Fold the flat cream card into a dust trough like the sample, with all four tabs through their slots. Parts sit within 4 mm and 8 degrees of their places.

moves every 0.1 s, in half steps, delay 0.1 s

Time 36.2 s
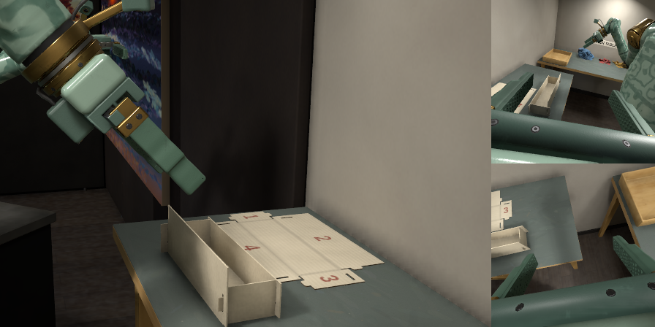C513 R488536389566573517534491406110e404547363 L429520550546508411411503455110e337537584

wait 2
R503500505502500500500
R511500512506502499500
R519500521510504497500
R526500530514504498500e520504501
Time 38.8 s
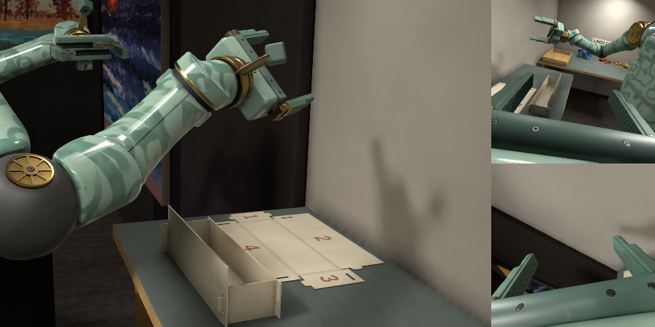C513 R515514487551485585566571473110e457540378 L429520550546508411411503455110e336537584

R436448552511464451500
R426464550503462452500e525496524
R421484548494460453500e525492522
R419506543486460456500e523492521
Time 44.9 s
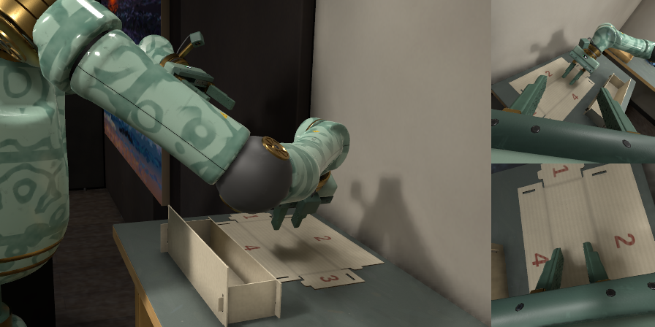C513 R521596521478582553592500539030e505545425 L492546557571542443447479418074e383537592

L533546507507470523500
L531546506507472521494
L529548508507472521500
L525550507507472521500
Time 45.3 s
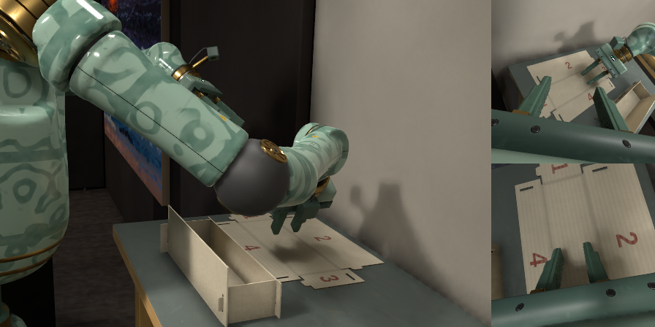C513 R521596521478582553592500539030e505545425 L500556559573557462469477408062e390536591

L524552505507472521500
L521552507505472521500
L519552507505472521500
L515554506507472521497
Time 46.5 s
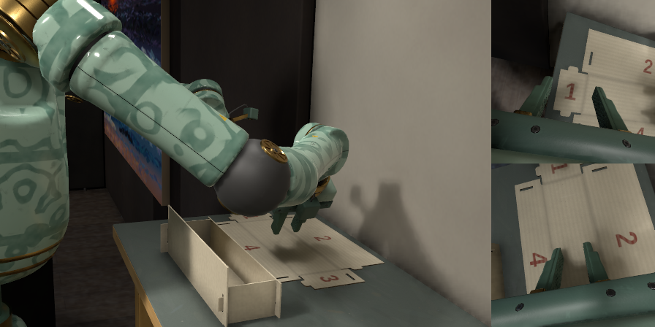C513 R521596521478582553592500538030e505545425 L508593563545589512538493408059e415534577

L498516500e502502498
hold
hold
hold
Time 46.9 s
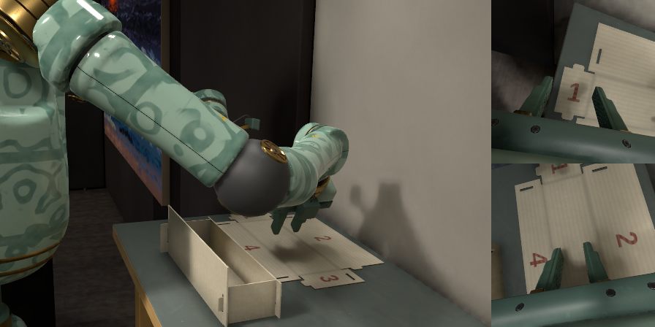C513 R521596521478582553592500539030e505546425 L508596563544589513539494408059e416534577

hold
R503512494 L508514497500502500500e509498491
R506524489 L519530495500504500500e519498482
R505526491 L515528496e516500484
R503520496 L504522499e507500493
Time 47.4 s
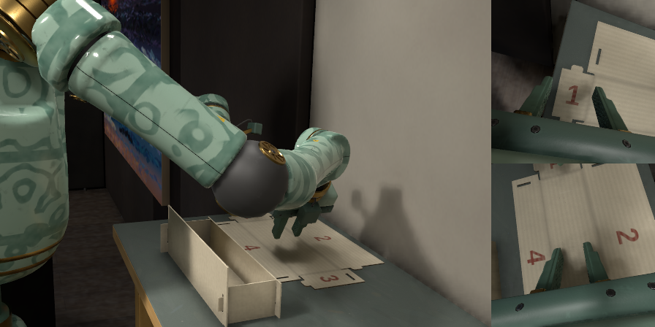C513 R522599520478582553592500539030e505547425 L510600562544589512537494407059e418534574

R498516500 L498518500e503500496
R498516500 L498514500e503500496
R500510500 L500512500e501502496
Le500504498
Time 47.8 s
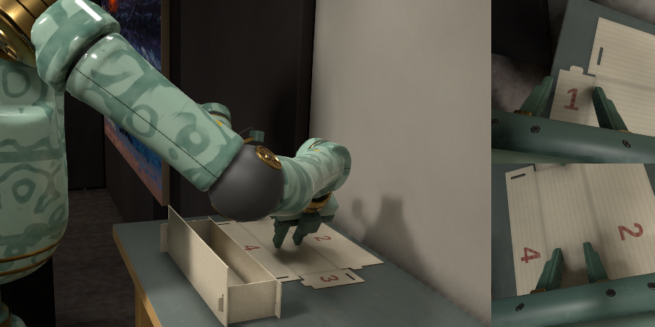C513 R522602520478581554592500538030e504547425 L510602562545589512537494407059e419533574

hold
R500510500498500500500
L500512498
L504510488
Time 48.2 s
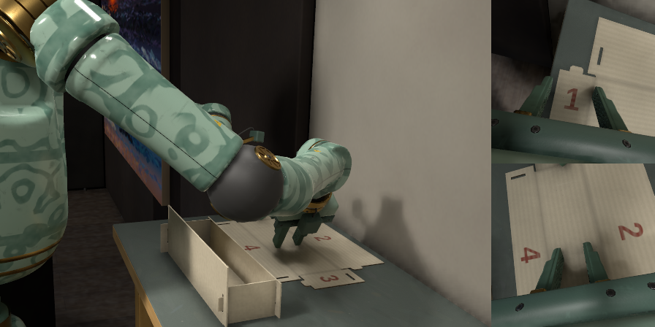C513 R522602520478581554592500538030e504547425 L510602562544589513537495407059e420533574

L507506481
L507502479
L506500485
L505494491
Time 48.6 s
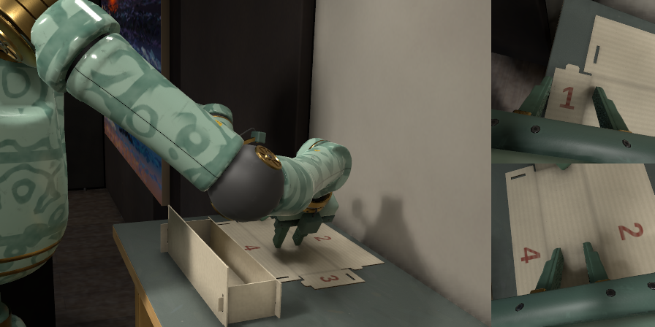C513 R522602520478582553592500538030e504547425 L511603560544589513538495408060e421533573

L503488490
L503480490
L504476486
L507472481
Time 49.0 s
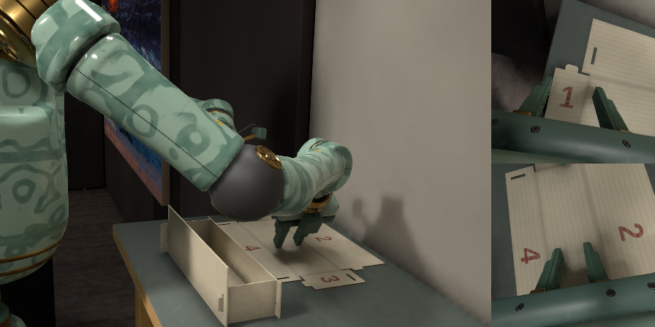C513 R522602520478582553592500538030e504547425 L511599560544589513538495408060e421531574

L509472475
L510476471
L510482469496502499479
L507496479500502500500
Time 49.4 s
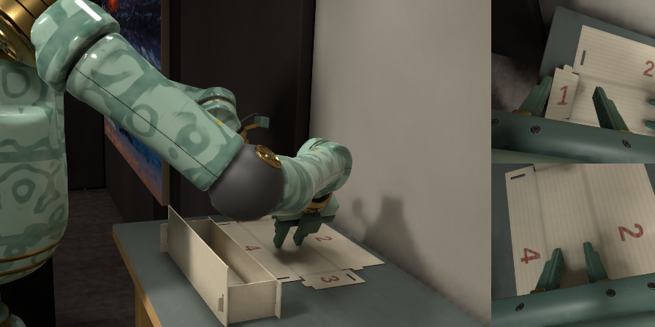C513 R522602520478582553592500538030e504547425 L513593556544589513538495408042e423528573

L505510493504502501480e509494493
L499522504506500503500e511490491
L500532502506500503492e514496486
L500534500e508506487
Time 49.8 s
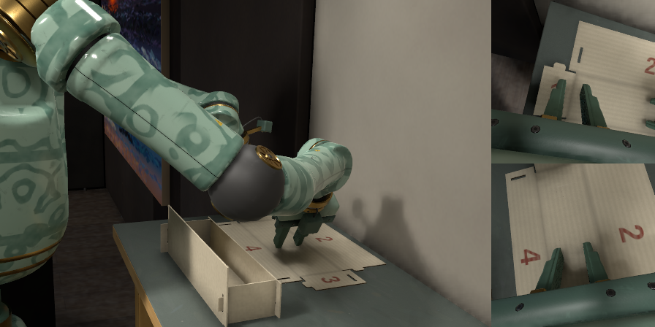C513 R522602520478582553592500538030e504547425 L513598555542589516537499407014e426527571

L500530500
L500520500
L500510500
hold
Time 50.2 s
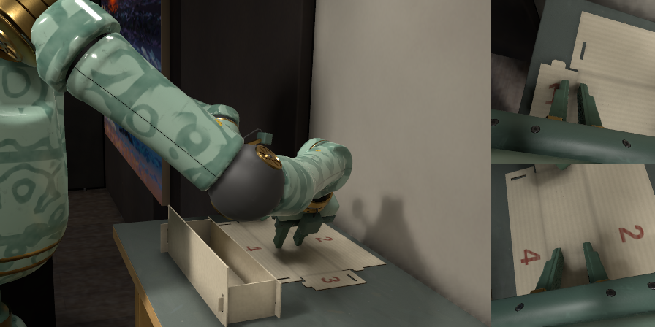C513 R522602520478582553592500538030e504547425 L513602555542589516537500407014e426529569

hold
L500502502500500500486
hold
L500500500
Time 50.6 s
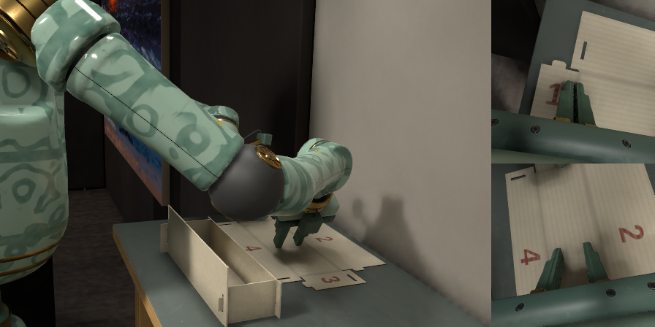C513 R522602520478582553592500538030e504547425 L513602555543589517537500407000e426529569

hold
R497506504500500500529
R504482513498500502500
R511460526497500504540 L500500500
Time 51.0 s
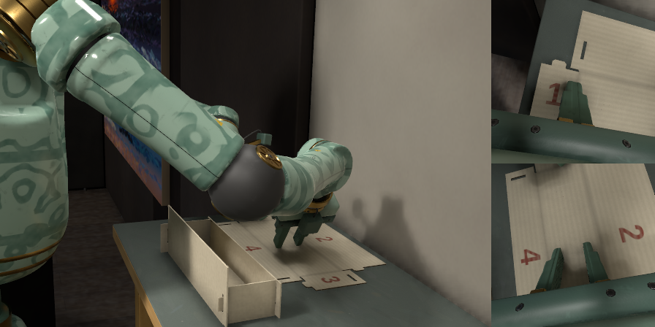C513 R522601520477582553592501539030e505546426 L513602555542589517537500407000e426529569

R523460541497500506540 L490496497502500500500
R533478551497500506540 L479490491504500503500
R539494558499500504540 L477492489
R537506554499500504530 L477496491e494490513
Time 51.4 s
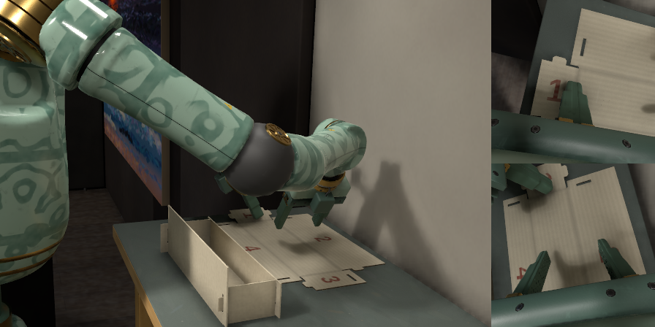C513 R529595531473582551592506539075e507541441 L510601553542589518537501407000e425528571

R523518536 L484500496e497490510
R510524517
R503518505
R502506500
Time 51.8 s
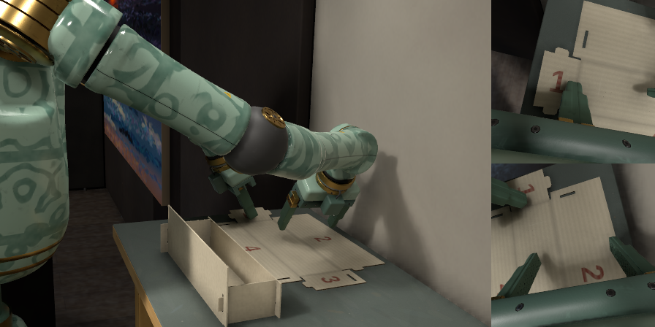C513 R532600537472581551592507539100e506540451 L508601553541589518537502407000e424527573

hold
hold
R485492476500500498460 L503484508498498498530
R471486450501500496460e504528414 L505472519496498497540
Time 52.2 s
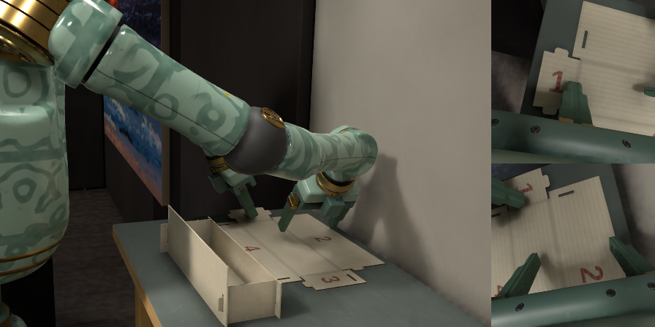C513 R532599535473582551592506539100e506541447 L508600554542589518537501407006e424526573

R460486436503500494460 L506474529492500497540
R458490436503498492460 L507486535490500497523
R463500446503498494500 L506500531492498497500
R473512460 L504514517494500497500
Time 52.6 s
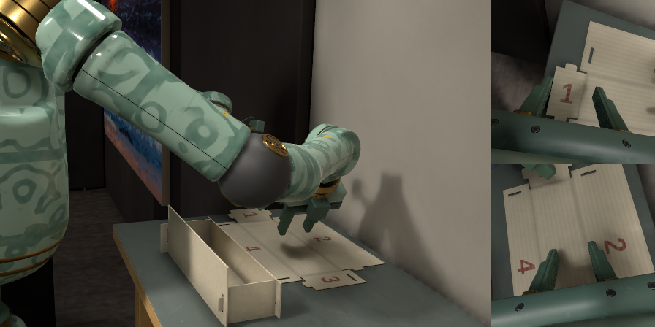C513 R523597522477582552592500539030e506545427 L510597560544589513538495408060e421525577

R487518478 L501522506
R495520493 L500524502
R498520500 L500524500
R498520500500500498500 L500520498
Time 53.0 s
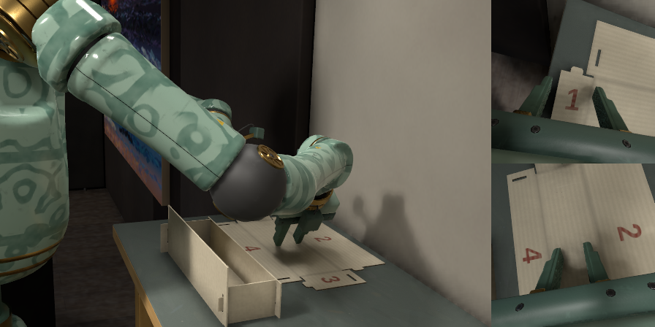C513 R522602519477582553592501539030e504547425 L510602561544589511538493408060e421529575

R498512498 L500510500
hold
hold
R500512498 L504508488
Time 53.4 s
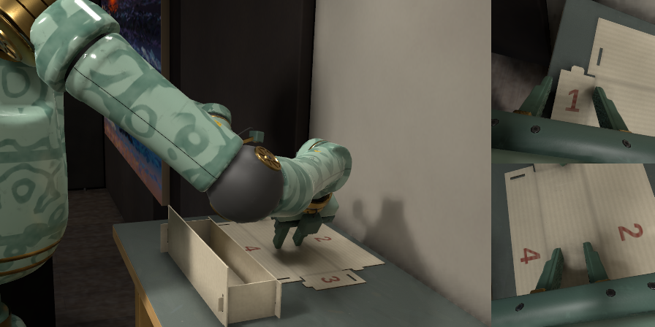C513 R522602519478582553592499539030e504547424 L510602561544589512538494408060e421529575

L507506479
L507504479
L504500484
L503494490
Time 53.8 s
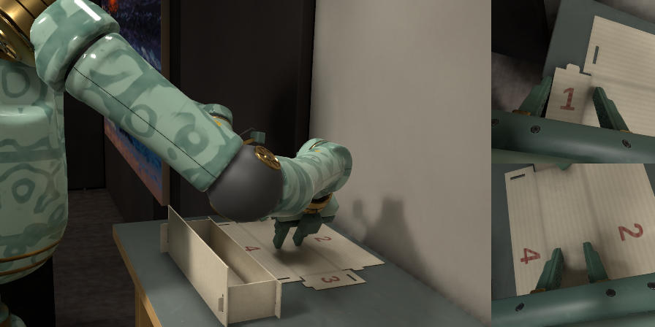C513 R522602519477582553592500539030e504547425 L511602559544589513538495408061e422529574

L503488492
L503482490
L506476487
L506474483
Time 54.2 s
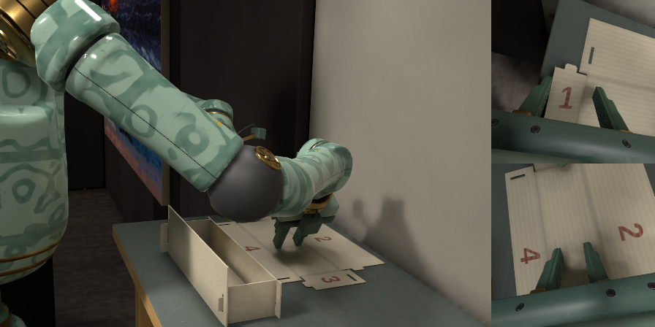C513 R522602519477582553592500539030e504547425 L511599558544589512538494408060e423527574

L509472481
L509474477
L509480479500500500480
L506492489504500503500
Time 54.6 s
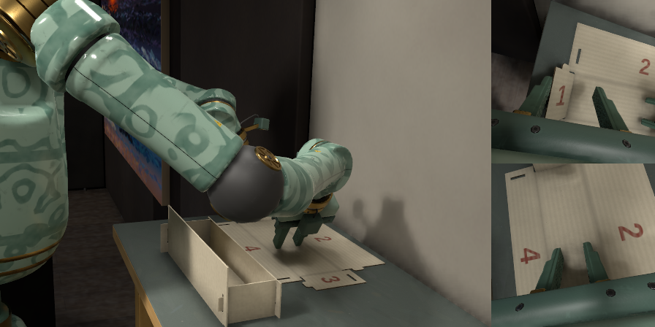C513 R522602519477581553592500539030e504547425 L513593554544589512538494408055e425524574

L502504500506500503467
L500522502508500503500
L500536500508500503492
L500536500
